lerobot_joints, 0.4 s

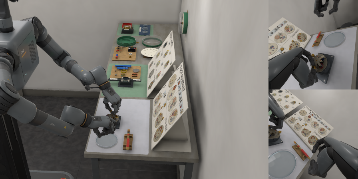R joints 75 86 -121 120 -32 -30 128, 520 -212 112, 29 9 -95, 91 29 31, 11, tips 17 27 107, 26 66 109, 6 43 75, -13 40 66. L joints 18 31 -46 111 21 -64 22, 511 34 48, 0 1 -100, -80 59 0, 2, tips 18 -32 107, 25 -56 109, 6 -45 65, -13 -42 58. Torso joints 761. Base. Camera 684 -1331 1092, -3 84 -55, 100 5 1
{"right_j1.pos": 75.0, "right_j2.pos": 85.9, "right_j3.pos": -120.8, "right_j4.pos": 120.0, "right_j5.pos": -32.1, "right_j6.pos": -30.4, "right_j7.pos": 128.0, "right_grip.pos": 11, "right_thumb_x.pos": 17.0, "right_thumb_y.pos": 27.2, "right_thumb_z.pos": 107.5, "right_index_x.pos": 25.7, "right_index_y.pos": 66.0, "right_index_z.pos": 109.0, "right_middle_x.pos": 5.6, "right_middle_y.pos": 43.3, "right_middle_z.pos": 74.9, "right_ring_x.pos": -13.1, "right_ring_y.pos": 40.2, "right_ring_z.pos": 66.4, "left_j1.pos": 17.7, "left_j2.pos": 30.7, "left_j3.pos": -46.4, "left_j4.pos": 111.2, "left_j5.pos": 20.8, "left_j6.pos": -63.6, "left_j7.pos": 21.5, "left_grip.pos": 2, "left_thumb_x.pos": 17.6, "left_thumb_y.pos": -31.7, "left_thumb_z.pos": 107.2, "left_index_x.pos": 24.7, "left_index_y.pos": -55.6, "left_index_z.pos": 108.8, "left_middle_x.pos": 5.6, "left_middle_y.pos": -44.7, "left_middle_z.pos": 65.2, "left_ring_x.pos": -13.5, "left_ring_y.pos": -42.4, "left_ring_z.pos": 57.6, "t1.pos": 760.6, "forward.pos": 0.0, "left.pos": 0.0, "turn_left.pos": 0.0}

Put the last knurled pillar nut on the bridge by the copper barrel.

{"right_j1.pos": 75.0, "right_j2.pos": 85.9, "right_j3.pos": -120.8, "right_j4.pos": 120.0, "right_j5.pos": -32.1, "right_j6.pos": -30.5, "right_j7.pos": 127.9, "right_grip.pos": 12, "right_thumb_x.pos": 17.0, "right_thumb_y.pos": 27.3, "right_thumb_z.pos": 107.5, "right_index_x.pos": 26.0, "right_index_y.pos": 65.5, "right_index_z.pos": 108.5, "right_middle_x.pos": 5.6, "right_middle_y.pos": 43.3, "right_middle_z.pos": 75.0, "right_ring_x.pos": -13.3, "right_ring_y.pos": 40.0, "right_ring_z.pos": 65.7, "left_j1.pos": 15.8, "left_j2.pos": 28.9, "left_j3.pos": -45.9, "left_j4.pos": 111.8, "left_j5.pos": 15.5, "left_j6.pos": -65.9, "left_j7.pos": 27.3, "left_grip.pos": 6, "left_thumb_x.pos": 17.5, "left_thumb_y.pos": -28.7, "left_thumb_z.pos": 106.4, "left_index_x.pos": 24.7, "left_index_y.pos": -58.0, "left_index_z.pos": 109.2, "left_middle_x.pos": 5.6, "left_middle_y.pos": -44.7, "left_middle_z.pos": 65.2, "left_ring_x.pos": -13.4, "left_ring_y.pos": -42.4, "left_ring_z.pos": 57.5, "t1.pos": 760.6, "forward.pos": 0.0, "left.pos": 0.0, "turn_left.pos": 0.0}
